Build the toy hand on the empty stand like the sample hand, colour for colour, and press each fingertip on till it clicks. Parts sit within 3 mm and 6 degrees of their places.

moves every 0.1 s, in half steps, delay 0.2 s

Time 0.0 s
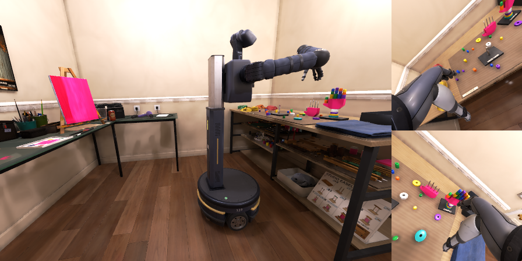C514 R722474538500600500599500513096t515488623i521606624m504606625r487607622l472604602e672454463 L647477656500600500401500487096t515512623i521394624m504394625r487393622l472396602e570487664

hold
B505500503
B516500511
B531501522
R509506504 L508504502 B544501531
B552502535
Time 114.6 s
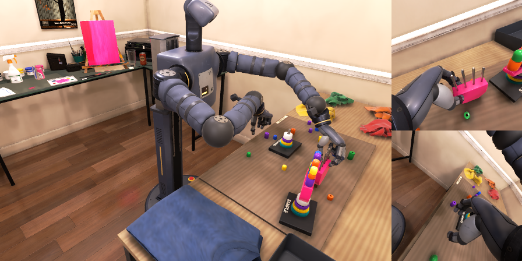C531 R572639490503600505565494575052t515513624i524580625m506580626r490540566l478539560e516589399 L625633431479593469426505567022t515472624i524435625m506435625r490460559l479461554e611580544

L489438581498502502500t502481494i499510497m500509497r499499499l500499499e509466583
L488446587l500499499
L488446589499500504500r499499499
L487454593499500504500t502480494r500499499l500499499
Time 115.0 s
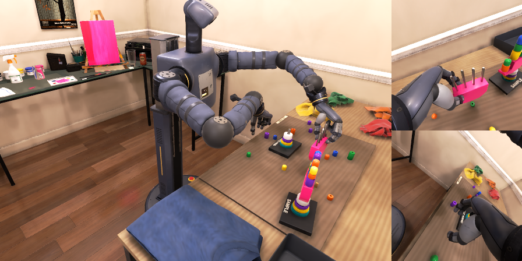C531 R572638490503600505565494575052t515513624i524580625m506580626r490540566l478539560e516589399 L623618447478592468427506568023t515473624i524435625m507435625r490459557l479459552e613572563

L489456596t502478494i498511497m499510496r500498499
L488462597500500502500t502478493e482490598
L488472599499500504500e476496599
L488484599e468500596
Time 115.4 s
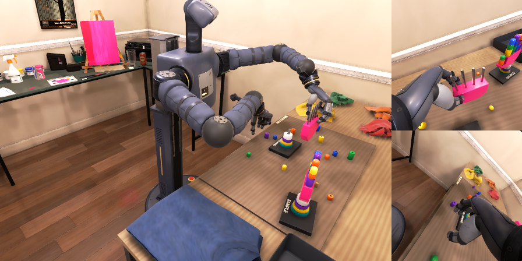C531 R572638490503600505565494575052t515513624i524580625m506580626r490540566l478539560e516589399 L620608468477592467426505567023t515473624i524435626m506435625r490457556l478458551e611570584

L487508595499502504500t502479493
L488528587
L493542560
L497544528500500500500
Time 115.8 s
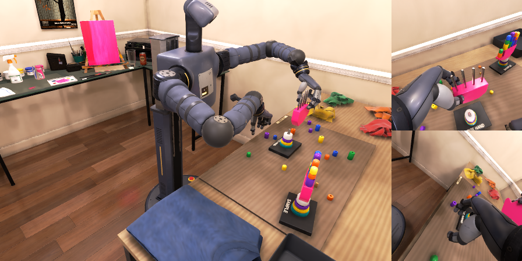C531 R572639490503600504565494575052t515513624i524580625m506580626r490540566l478539560e516589399 L617607489475591466426505567023t515473624i523435626m506435625r490457556l478458551e603573605

L499530508
L500516500
L500508500500500502500
L500506502
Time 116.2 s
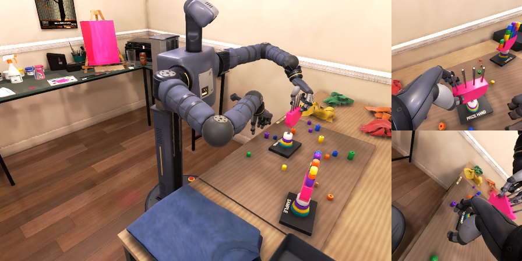C531 R572639490503600504565494575052t515513624i524580625m506580626r490540566l478539560e516589399 L616614495475591466426505567023t515473624i523435626m506435625r490457556l478458551e601576609

hold
L500500500
hold
hold
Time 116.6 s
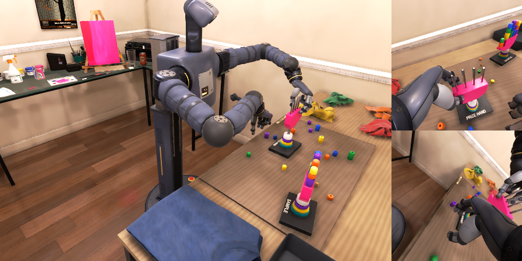C531 R572639490503600504565494575052t515513624i524580625m506580626r490540566l478539560e516589399 L616616495475591466426504567023t515473624i523435626m506435625r490457556l478458551e601576609

hold
hold
hold
L498498498
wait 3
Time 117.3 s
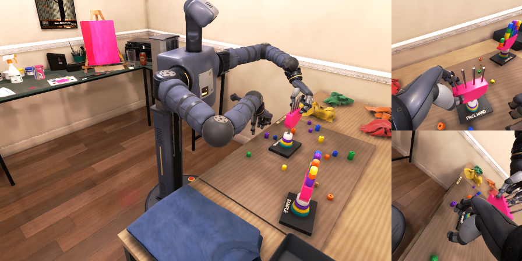C531 R572639490503600504565494575052t515513624i524580625m506580626r490540566l478539560e516589399 L616616495475591466426504567023t515473624i523435626m506435625r490457556l478458551e601576608

L498504500498500500500
L498510500496500501500
L500512500
L500510502
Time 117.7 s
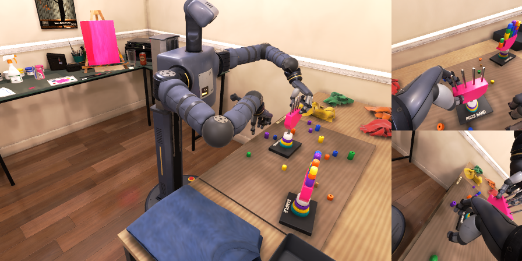C531 R572639490503600504565494575052t515513624i524580625m506580626r490540566l478539560e516589399 L616617495474590465426505567023t515473624i523435626m506435625r490457556l478458551e601577609

L498510500
L498508500
L500508500
L500508500
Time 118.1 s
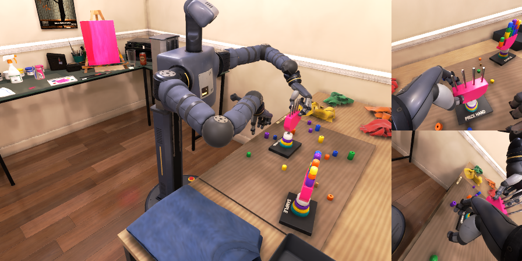C531 R572639490503600504565494575052t515513624i524580625m506580626r490540566l478539560e516589399 L616619495474590465426505567023t515473624i523435626m506435625r490457556l478458551e601577609

L500506500
Lt503478493i499512496
hold
hold
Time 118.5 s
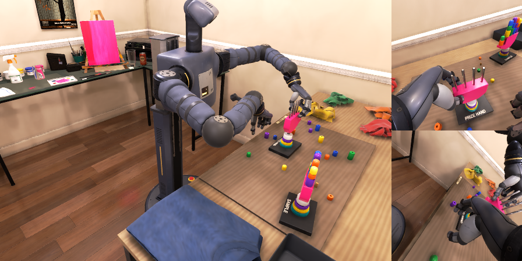C531 R572639490503600504565494575052t515513624i524580625m506580626r490540566l478539560e516589399 L616621495474590465426505567022t515473624i524435626m506435625r490457556l478458551e601578609

L500512500
L500526500
L500520500
hold
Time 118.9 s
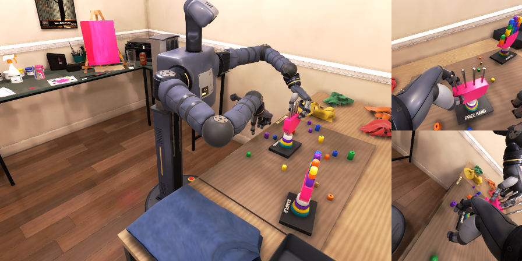C531 R572638490503600504565494575052t515513624i524580625m506580626r490540566l478539560e516589399 L616624495474590465426505567022t515473624i524436626m506435625r490457556l478458551e601579609

L498500500
Lt503479494
Lt503484496i498509498m500507498
Lt501495499i499503499m500502499
L500498500t500501500i500499500m500499500
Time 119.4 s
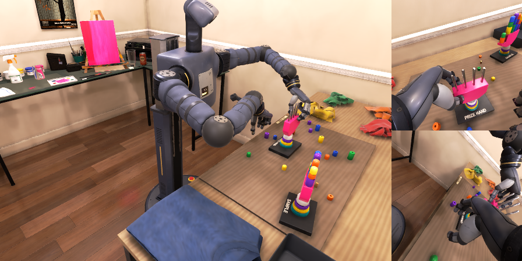C531 R572638490503600504565494575052t515513624i524580625m506580626r490540566l478539560e516589399 L616625495474590465426505567023t515473624i524436626m506435625r490457556l478458551e601579609

Lt500502500i501498500m500498500
L500492500t500503500i500497500m500497500
L502472500t500503500i500496500m500496500e500486500
L508454503502502498500t500510500i500488500m500489500r500502504l500502504e498476502
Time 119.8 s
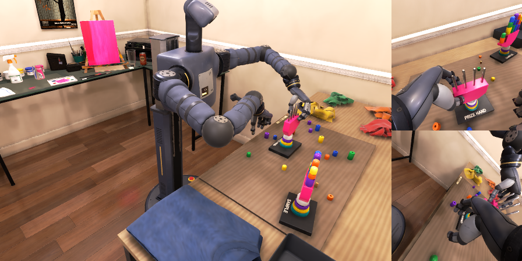C531 R572639490503600504565494575052t515513624i524580625m506580626r490540566l478539560e516589399 L616624495474590465426505567028t515476625i524433626m506433625r490457556l478458551e601579609

L535448510507502493500t500510500i500488500m500488500l500501503
L564452518510502490500r500502507l501502506
L586478520513504486500r500500504
L596512521517504485500r500500504l500500503
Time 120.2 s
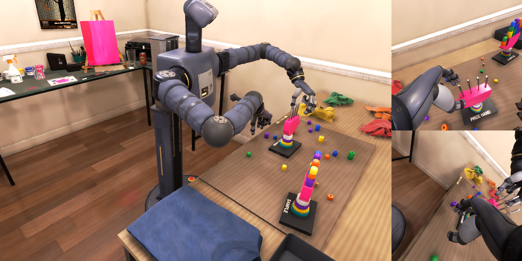C531 R572638490503600504565494575052t515513624i524580625m506580626r490540566l478539560e516589399 L624613497478592469427506568050t515486625i524421626m506421625r490459560l478460554e601574608

L593540515517504483500r500500502l500500502
L586560509515504482500r500500502
L578574506516504480500r500500502
L568582504518504481500l501500501
